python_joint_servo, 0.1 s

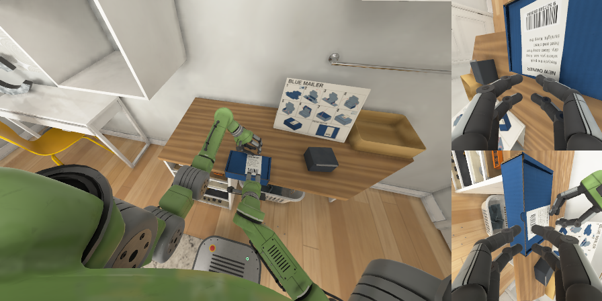R joints -53 -55 62 98 -15 -88 77, 409 -57 100, 77 0 -63, 63 1 77, 16, tips 18 -16 147, 18 16 146, -18 16 146, -18 -16 147. L joints -6 11 49 40 80 -114 -42, 587 -52 95, 2 -65 -76, 3 76 -65, 21, tips 18 22 148, 18 -15 147, -18 -15 146, -18 15 146. Torso joints 704. Base. Camera 102 -33 726, 57 17 -80, 24 -97 -3
right.servo_j([-0.917, -0.967, 1.083, 1.717, -0.258, -1.537, 1.351])
right.gripper.move(0.016)
right.move_thumb(0.018, -0.016, 0.147)
right.move_index(0.018, 0.016, 0.146)
right.move_middle(-0.018, 0.016, 0.146)
right.move_ring(-0.018, -0.016, 0.147)
left.servo_j([-0.102, 0.200, 0.859, 0.706, 1.388, -1.991, -0.735])
left.gripper.move(0.021)
left.move_thumb(0.018, 0.022, 0.148)
left.move_index(0.018, -0.015, 0.147)
left.move_middle(-0.018, -0.015, 0.146)
left.move_ring(-0.018, 0.015, 0.146)
torso.move(0.704)
base.move(0.000, 0.000, 0.000)

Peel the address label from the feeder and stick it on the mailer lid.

right.servo_j([-1.047, -0.881, 0.916, 1.630, -0.511, -1.421, 1.566])
right.move_ring(-0.018, -0.016, 0.146)
left.servo_j([-0.099, 0.193, 0.897, 0.708, 1.408, -2.027, -0.699])
left.gripper.move(0.034)
left.move_thumb(0.018, 0.034, 0.151)
left.move_index(0.018, -0.015, 0.146)
left.move_ring(-0.018, 0.016, 0.147)
